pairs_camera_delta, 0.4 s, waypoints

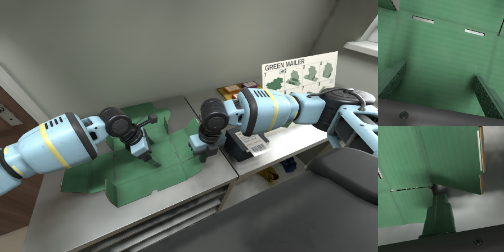R 51 122 542, -8 73 68, 92 -20 34, 0. L -135 103 569, 34 55 76, 39 65 -65, 100. Base. Head -22 45. Camera 1393, 0 -71 -71

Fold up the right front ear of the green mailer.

R: position x=-23 y=-18 z=-29 rotation rx=-4.0 ry=-6.8 rz=+6.7 | L: position x=+1 y=+10 z=+9 rotation rx=-0.4 ry=-0.1 rz=+0.1 grip=+1 | base forward=+0 left=+0 turn_left=+0.0
